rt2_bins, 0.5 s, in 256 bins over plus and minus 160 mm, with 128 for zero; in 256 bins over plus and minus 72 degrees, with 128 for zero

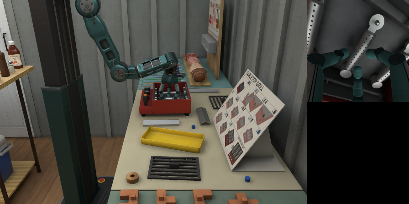R 410 190 56, -4 -4 -100, 21 -98 3, 39, tips 0 -29 153, 23 13 152, -23 14 152. Base. Camera 692 -1187 627, -24 89 -39, 97 25 -3

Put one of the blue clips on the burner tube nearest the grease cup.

0 130 147 186 130 125 124 186 128 128 128 129 129 128 128 128 128 128 128 128
